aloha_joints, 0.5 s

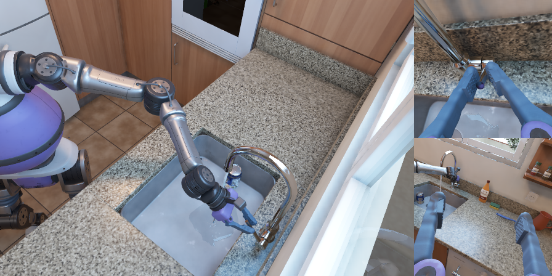R joints 83 47 -52 141 60 -42 -134, 357 -12 1325, 43 90 -7, 90 -43 2, 100. L joints 55 77 -58 67 -145 53 67, 524 814 1027, 42 71 -57, 86 -50 1, 11. Torso joints 282. Camera 843 560 1829, -62 17 -76, 15 98 10
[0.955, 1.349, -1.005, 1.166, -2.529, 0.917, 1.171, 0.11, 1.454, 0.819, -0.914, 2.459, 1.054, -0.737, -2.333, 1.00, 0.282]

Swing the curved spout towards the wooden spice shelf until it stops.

[0.969, 1.421, -0.983, 1.323, -2.493, 1.031, 1.181, 0.60, 1.455, 0.820, -0.913, 2.460, 1.054, -0.737, -2.333, 1.00, 0.282]
